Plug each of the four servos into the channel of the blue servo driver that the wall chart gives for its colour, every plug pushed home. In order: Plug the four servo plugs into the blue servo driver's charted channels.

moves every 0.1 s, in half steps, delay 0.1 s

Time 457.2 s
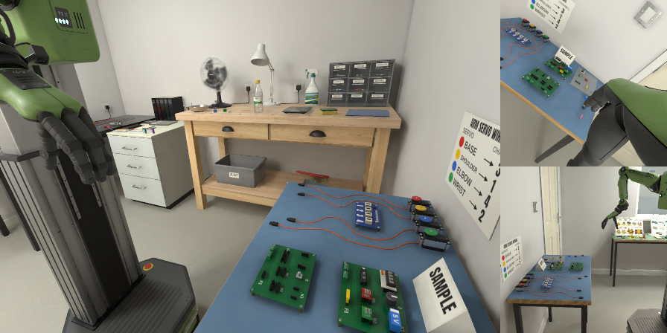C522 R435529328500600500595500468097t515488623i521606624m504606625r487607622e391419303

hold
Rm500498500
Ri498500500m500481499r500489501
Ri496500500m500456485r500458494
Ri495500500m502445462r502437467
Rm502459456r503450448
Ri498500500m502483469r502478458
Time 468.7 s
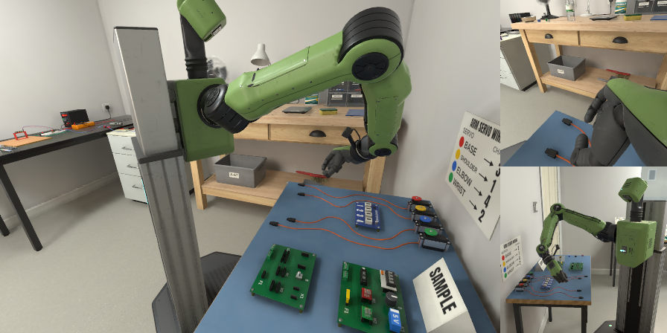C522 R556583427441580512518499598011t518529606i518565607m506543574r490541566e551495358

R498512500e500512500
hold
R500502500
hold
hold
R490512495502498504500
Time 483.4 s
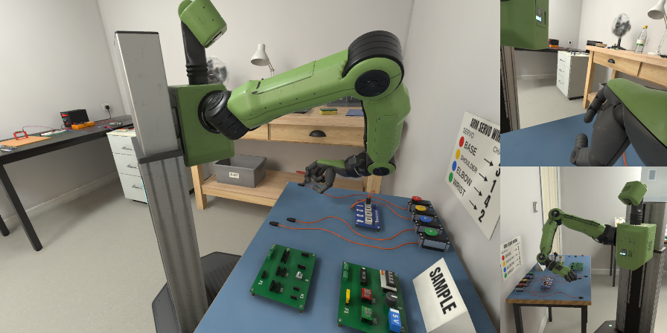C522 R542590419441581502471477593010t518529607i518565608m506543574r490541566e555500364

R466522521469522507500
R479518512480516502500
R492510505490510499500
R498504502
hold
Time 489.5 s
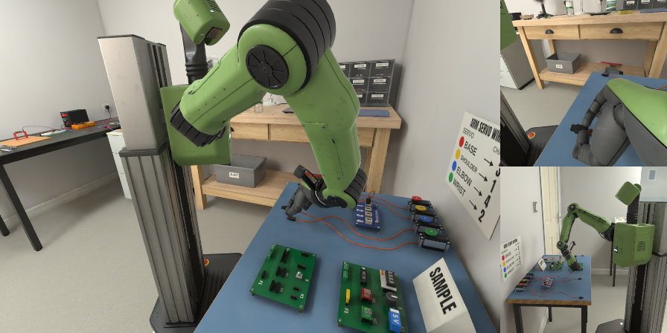C522 R523589387443580519530498595002t518534606i518557608m507545563r490543555e515494328

B500500561
B500500569
B500500573
B500500573
B500500569
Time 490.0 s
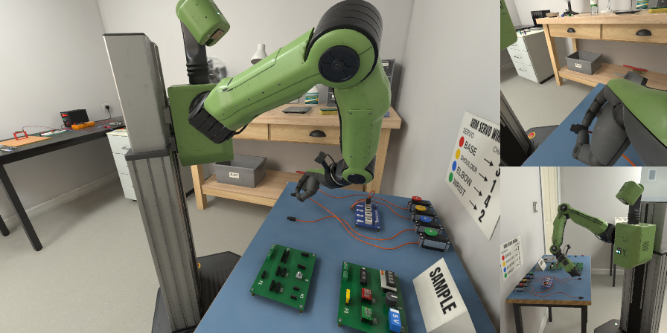C522 R532589408440580504505498600002t518534606i518557608m507545563r490543555e539493348

B500500562
B500500552
B500500539
B500500524
B500500510
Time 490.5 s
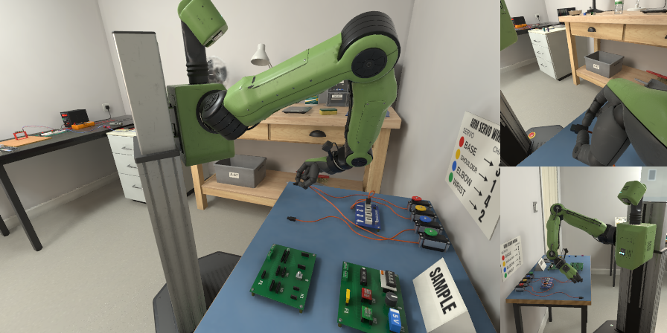C522 R535589422440580494487498599002t518534606i518557608m507545563r490543555e553493365

hold
hold
R504492498510492496500 B500500500
R510486494520484493500
R521482485531476489500
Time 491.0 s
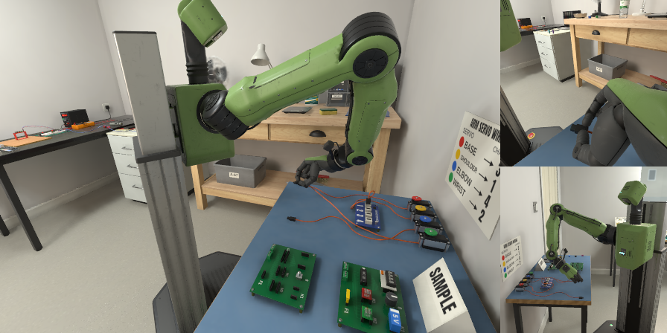C522 R536588422442582496481491598002t518534606i518557608m507545563r490543555e552494364

R531482475541472486500
R541486470547474484500
R544488466547478480500t500506497i502493496
R546492466545480478500t500507497i502492496
R546494464543482474500t500508496i502491495
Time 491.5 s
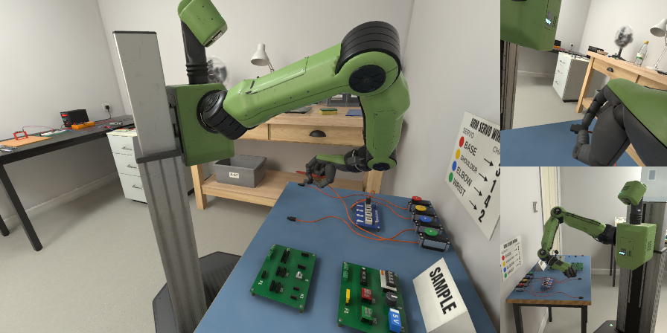C522 R547584415455587520457460581002t518534606i519557608m507545563r490543555e549500354

R548496464543484472500t500509495i501490494
R548496464544488468500t501510495i501489493
R548498464542490466500
R548502464538490462500
R550504466536492460500
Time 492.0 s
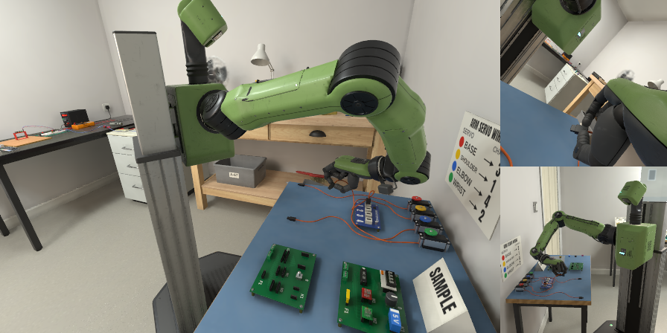C522 R561583407478584550434450556002t517534606i519557608m507545563r490543555e545507346

R550504466534494456500t501508496i502491495
R550506468532494453500t501507496
R549510470528496451500t501504498i501495497
R551514472524498449500
R549516476521500447500
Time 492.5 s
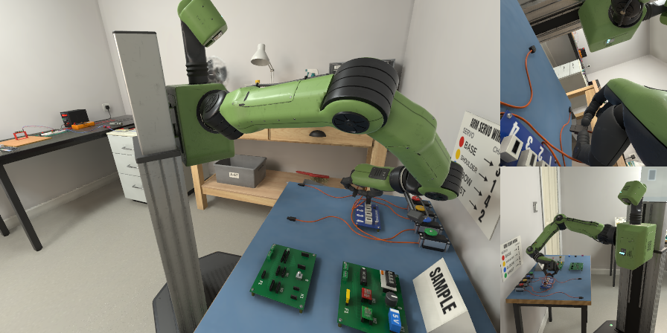C522 R576585399510569572414470541002t518534606i519557608m507545563r490543555e541513341

R539516484514500457500t500504498
R524514491507500470500
R512508497
R504502500500502496500
hold
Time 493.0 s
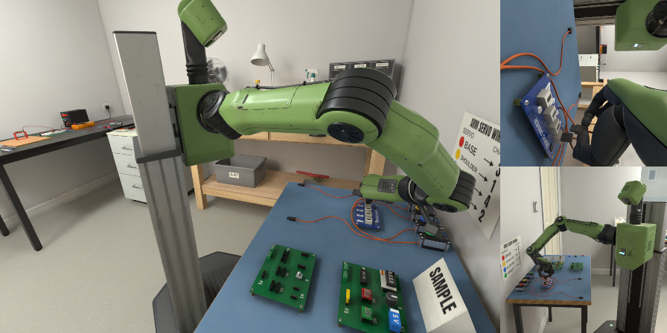C522 R582587396525559576409488539002t518534606i519557608m507545563r490543555e540515340

hold
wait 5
R498508502500502500500
R496516502500506500500
R496518502
R500516500498502498500
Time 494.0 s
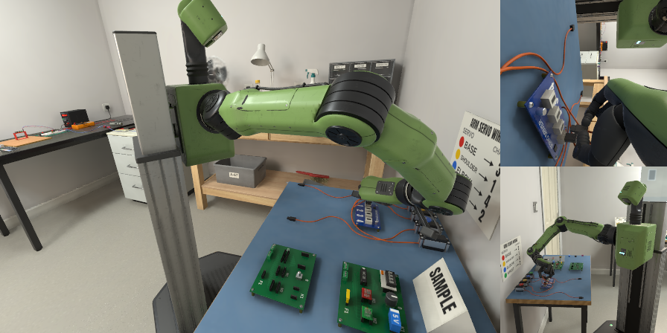C522 R582590397527559576410488542002t518534606i519557608m507545563r490543555e539516339

R500512500496502498500
R500508502
R500504502498500498500
R500502502
R500502500
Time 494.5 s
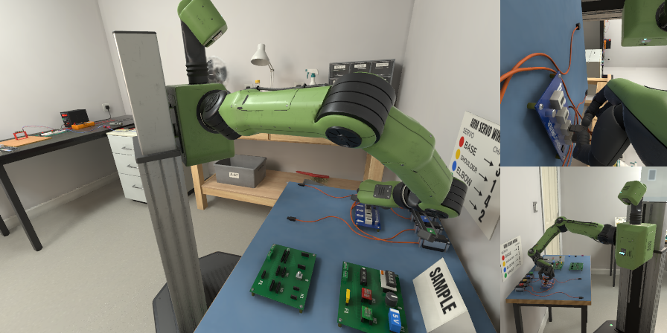C522 R582592397529560574410490543002t518534606i519557608m507545563r490543555e540516339

R500502498
hold
hold
R500500502
hold
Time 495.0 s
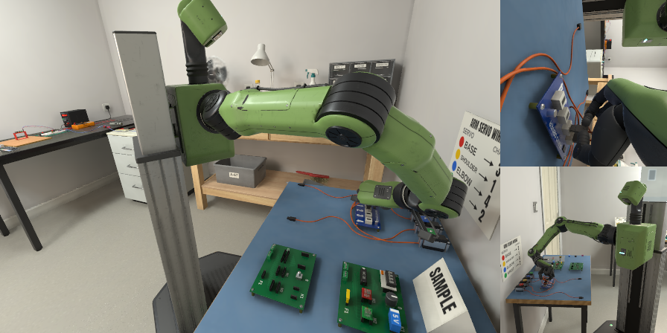C522 R582592397529560574410490543002t517534606i519557608m507545563r490543555e540516339

hold
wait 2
R500502500t502505498i501494496r500500501
Rt502508496i501491494m500500501
R498502498t502509496i501490494
hold
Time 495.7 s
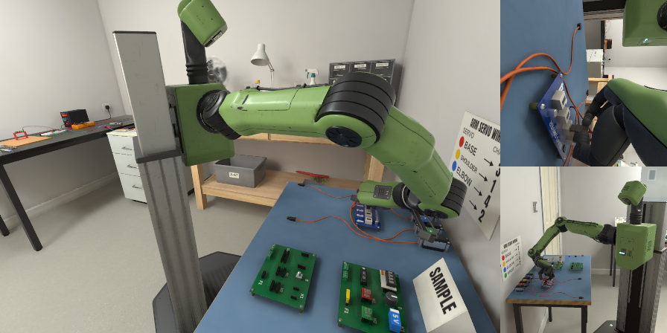C522 R582592396529560574410490543002t518534606i518557608m506545563r490543556e540516339

R498504498t501510495i502489494m500500499
Rt502513493i503487492
R498506498t502515492i503485490
R498506498t503517490i504483488
R498508498t503519489i504481487
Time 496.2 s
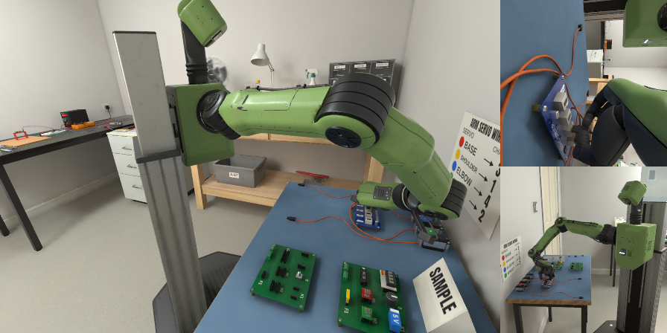C522 R581593396529560574410490542002t517534606i519557608m507545562r490543556e540517339

Rt504521487i505480485
R498510500
R498512500498502500500i505480485r500500499
R498512500498502498500
R498512500
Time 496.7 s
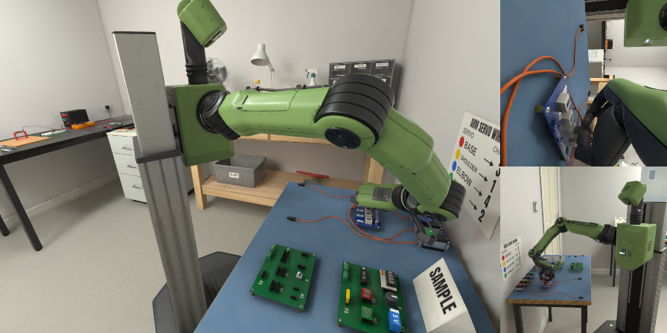C522 R581594396530561574410492543002t516534606i518557608m507545562r490543556e540517339

hold
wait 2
R500506500
hold
R502506498500504502500
R502506498502506502500
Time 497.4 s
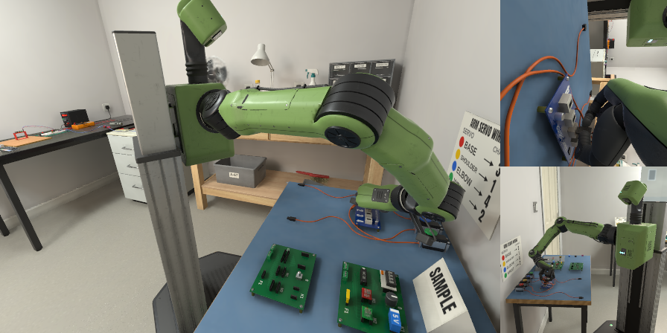C522 R581594396530561574410492543002t516534606i518557608m507545562r490543555e539517339

R502506498502506502500
hold
hold
hold
R500506500502504502500
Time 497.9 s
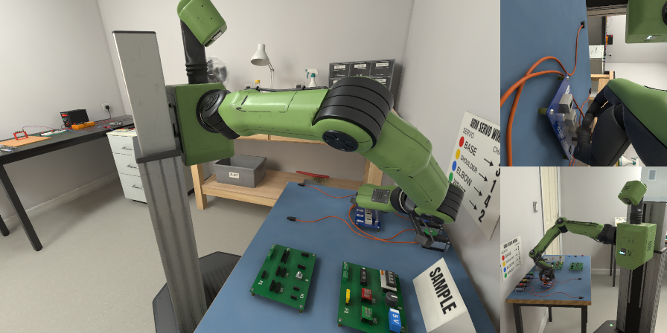C522 R582595396532560573412491546002t517534607i518557608m507545562r490543555e539518338

hold
R498506498496492498500
R500506500492482492500
R500504500494490496500
R500504500500502502500
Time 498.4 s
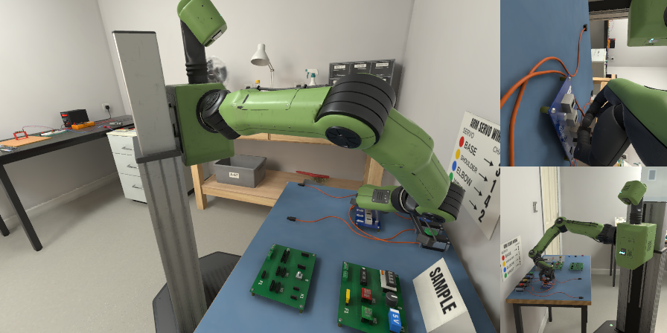C522 R581595396529562573409495541002t517534607i518557608m507545562r490543555e541516340

R500504500504506502500
hold
hold
R500502500500500502500t504517490i503484490
Rt501506497i501494497
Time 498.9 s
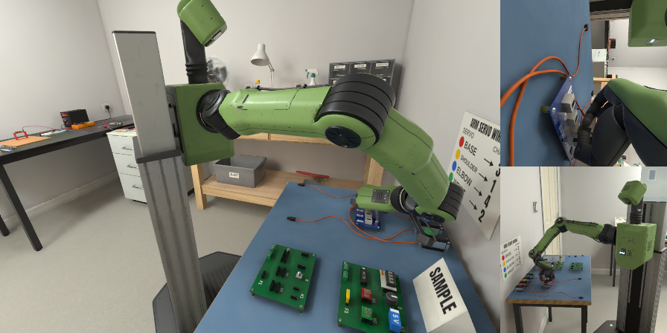C522 R581595396530561573410493543002t517534607i518557608m507545562r490543555e540517339

R500500500t500499500i500501500
Rt500497500i499502500
Rt500496502i499504500
R500500502t500497500
Rt500499500i500503500m500500502r500499502
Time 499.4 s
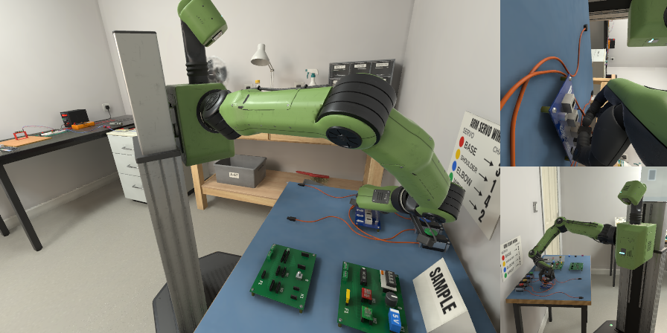C522 R582595396530561573410492543007t517531607i518560608m507545562r490543555e540517339

Rt501501499m500499506r500499505
R500498500t501498500i500504500m500498507r500499505
R498494494498496506500m500499507r500499505
R495486488495492514500t500498500m500500506r500499505
R489474485495490522500r500499505
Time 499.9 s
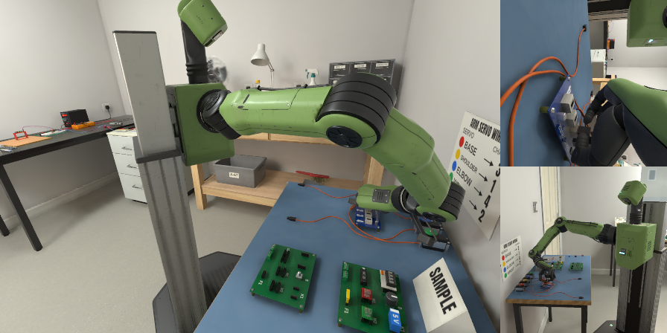C522 R581594395527563573410490542010t517529607i518564608m507543571r490542562e541515341

R481466487495488530500r500499503
R474466497490498542500r500499502
R472472509484510551500m500500501
R471478521477518553500
R471484529474520551500
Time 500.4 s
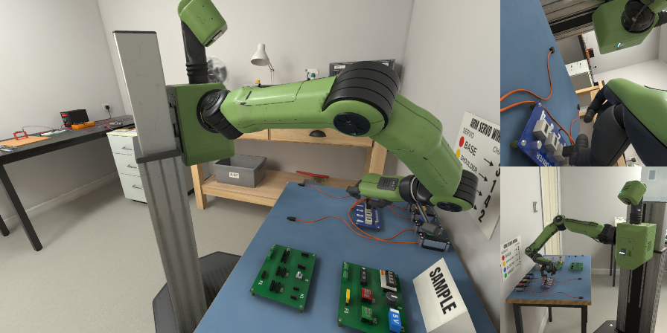C522 R574587394502575566418463544011t517529607i518565608m507543574r490540566e543512343

R474490533472520549500
R476494533470522545500
R476496535470524543500
R474496537468526543500
R476502537468526541500
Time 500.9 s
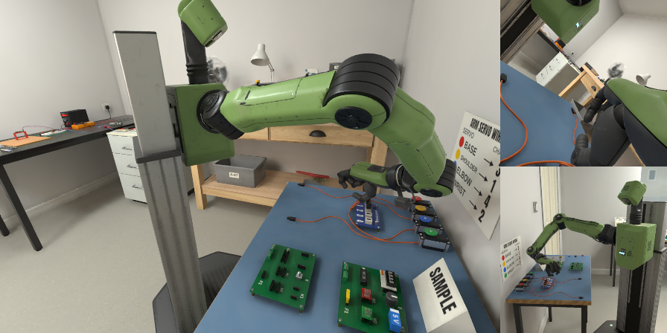C522 R567585402479586546450450571011t517529607i518565608m507543574r490540566e543509344

R478504537468528539500
R478506537470530539500
R476506537470530537500
R476508537470532537500
R478512537470534535500
